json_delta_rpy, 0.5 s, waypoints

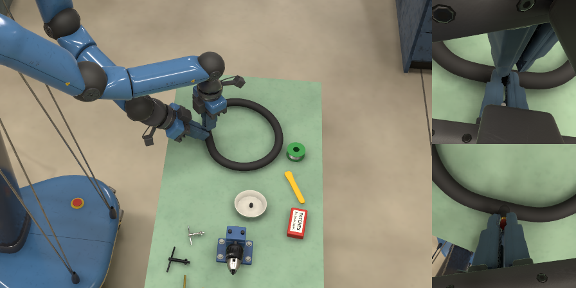R 569 32 72, 0 0 -100, 67 -75 0, 9. L 552 27 33, 73 23 -64, 29 -96 0, 8. Base. Camera 702 -1270 1599, -5 63 -78, 99 11 2

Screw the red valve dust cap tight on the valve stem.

{"right": {"position": {"x": 0.3, "y": -0.2, "z": -0.5}, "rotation": {"roll": -0.1, "pitch": 0.0, "yaw": 14.9}, "grip": 0.16}, "left": {"position": {"x": 0.0, "y": 0.1, "z": -0.1}, "rotation": {"roll": -0.2, "pitch": 0.0, "yaw": 0.1}, "grip": 0.00}}
